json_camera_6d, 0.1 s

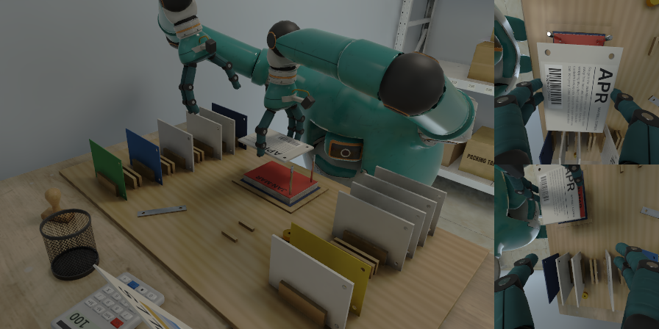R -78 -166 925, 32 85 42, -74 51 -45, 116, tips 0 -68 145, 12 66 146, -12 66 147. L 73 -53 907, -2 87 49, -71 33 -62, 99, tips 0 59 146, 12 -57 147, -12 -57 147. Base. Camera 512, 2 -88 -48
{"right": {"position": [-0.078, -0.166, 0.925], "rotation": [0.595, 0.162, -0.787, -0.735, 0.505, -0.452], "gripper": 0.116, "thumb": [0.000, -0.068, 0.145], "index": [0.012, 0.066, 0.146], "middle": [-0.012, 0.066, 0.147]}, "left": {"position": [0.073, -0.053, 0.907], "rotation": [0.706, 0.355, -0.613, -0.708, 0.332, -0.623], "gripper": 0.099, "thumb": [0.000, 0.059, 0.146], "index": [0.012, -0.057, 0.147], "middle": [-0.012, -0.057, 0.147]}, "base": [0.000, 0.000, 0.000]}

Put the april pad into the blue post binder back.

{"right": {"position": [-0.078, -0.166, 0.925], "rotation": [0.595, 0.161, -0.787, -0.735, 0.505, -0.452], "gripper": 0.116, "thumb": [0.000, -0.068, 0.145], "index": [0.012, 0.066, 0.146], "middle": [-0.012, 0.066, 0.147]}, "left": {"position": [0.077, -0.050, 0.904], "rotation": [0.706, 0.353, -0.615, -0.708, 0.329, -0.625], "gripper": 0.084, "thumb": [0.000, 0.038, 0.147], "index": [0.012, -0.038, 0.147], "middle": [-0.012, -0.041, 0.148]}, "base": [0.000, 0.000, 0.000]}
